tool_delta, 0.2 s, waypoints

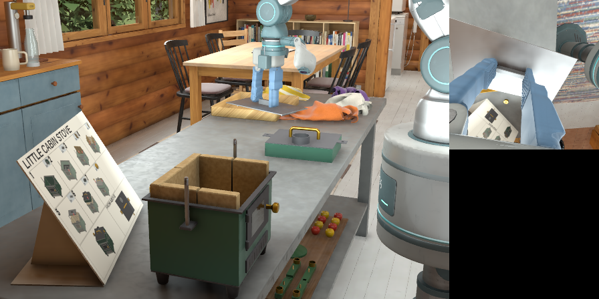R 132 329 1547, 0 100 1, 69 1 -73, 49. Base. Camera 590, 0 29 96, 100 0 0

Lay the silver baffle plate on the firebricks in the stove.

R437528459500499517490 B500500500
